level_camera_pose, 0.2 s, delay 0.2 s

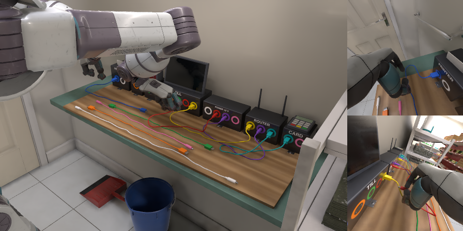R -8 668 1170, 36 93 1, 71 -26 -65, 0, tips 23 50 132, 27 75 135, 9 56 78. L -377 620 1417, 13 96 24, 84 2 -54, 13, tips 24 -35 133, 26 -82 135, 9 -54 93. Base. Camera 730, 0 51 86, 100 0 0
R498667542536593501571474435000t500500500i500500500m500500500 L406655604513596524584502446013t500500500i500500500m500500500 B500500500

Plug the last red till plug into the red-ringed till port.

R504669551538592509576474441000t504518488i504481489 Lt500501500
